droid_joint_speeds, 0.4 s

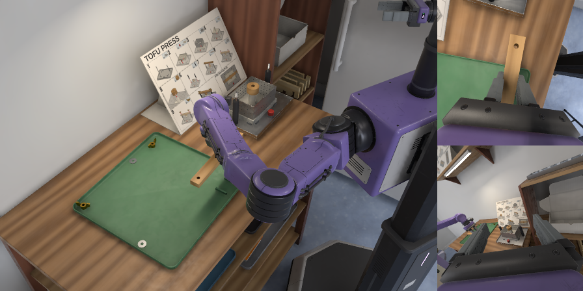R joints 147 112 62 142 114 44 -24, 404 -208 379, 60 80 -7, 78 -60 -18, 94. L joints 69 120 109 130 89 84 -77, 327 413 118, 17 -29 -94, -87 -49 0, 29. Torso joints 700. Base. Camera -496 880 1055, 63 -34 -70, -47 -88 0

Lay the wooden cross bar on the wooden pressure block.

[0.00, 0.00, 0.00, 0.00, 0.00, 0.00, 0.00, 0.00, 0.04, -0.84, 0.32, -0.14, -0.39, 0.33, 0.63, 1.00, 0.000, 0.000, 0.000, 0.000]
